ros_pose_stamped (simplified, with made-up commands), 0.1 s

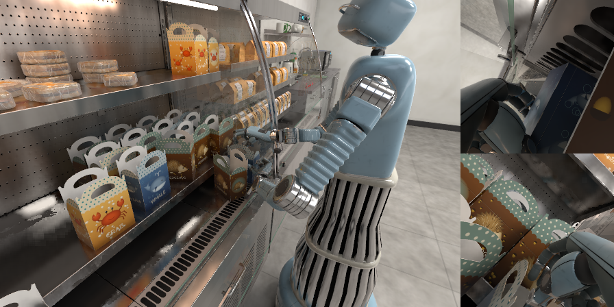R 506 -54 899, 47 -9 -88, 88 4 47, 41, tips 16 61 127, 25 118 128, 7 119 127, -10 63 72, -21 61 63. L 452 -62 818, 89 -37 27, 28 90 33, 99, tips 16 -30 127, 25 -147 127, 7 -144 128, -10 -64 60, -21 -62 53. Camera 112 883 1354, 39 -81 -44, -90 -44 0
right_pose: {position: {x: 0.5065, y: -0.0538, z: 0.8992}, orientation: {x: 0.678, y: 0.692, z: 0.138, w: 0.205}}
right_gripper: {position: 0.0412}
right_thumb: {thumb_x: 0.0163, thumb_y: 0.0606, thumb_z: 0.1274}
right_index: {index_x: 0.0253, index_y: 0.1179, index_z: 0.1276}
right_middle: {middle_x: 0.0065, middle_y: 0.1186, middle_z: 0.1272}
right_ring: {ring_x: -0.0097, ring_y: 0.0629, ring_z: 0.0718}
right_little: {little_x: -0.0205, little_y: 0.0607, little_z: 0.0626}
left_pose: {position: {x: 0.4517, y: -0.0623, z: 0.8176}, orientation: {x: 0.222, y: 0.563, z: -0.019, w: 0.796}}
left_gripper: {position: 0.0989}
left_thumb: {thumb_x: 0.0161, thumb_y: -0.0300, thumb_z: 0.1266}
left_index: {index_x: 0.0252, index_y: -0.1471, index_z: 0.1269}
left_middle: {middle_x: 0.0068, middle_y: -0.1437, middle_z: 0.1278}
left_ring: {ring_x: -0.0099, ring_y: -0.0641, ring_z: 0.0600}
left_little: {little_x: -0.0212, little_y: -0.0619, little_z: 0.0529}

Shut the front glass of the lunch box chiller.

right_pose: {position: {x: 0.5069, y: -0.0538, z: 0.9225}, orientation: {x: 0.678, y: 0.692, z: 0.139, w: 0.205}}
right_gripper: {position: 0.0414}
right_thumb: {thumb_x: 0.0164, thumb_y: 0.0610, thumb_z: 0.1274}
right_index: {index_x: 0.0252, index_y: 0.1174, index_z: 0.1277}
right_middle: {middle_x: 0.0065, middle_y: 0.1190, middle_z: 0.1272}
right_ring: {ring_x: -0.0100, ring_y: 0.0631, ring_z: 0.0713}
right_little: {little_x: -0.0198, little_y: 0.0607, little_z: 0.0622}
left_pose: {position: {x: 0.4510, y: -0.0622, z: 0.8177}, orientation: {x: 0.224, y: 0.562, z: -0.018, w: 0.796}}
left_gripper: {position: 0.0993}
left_thumb: {thumb_x: 0.0156, thumb_y: -0.0289, thumb_z: 0.1266}
left_index: {index_x: 0.0252, index_y: -0.1481, index_z: 0.1274}
left_middle: {middle_x: 0.0069, middle_y: -0.1443, middle_z: 0.1280}
left_ring: {ring_x: -0.0099, ring_y: -0.0639, ring_z: 0.0600}
left_little: {little_x: -0.0203, little_y: -0.0614, little_z: 0.0531}
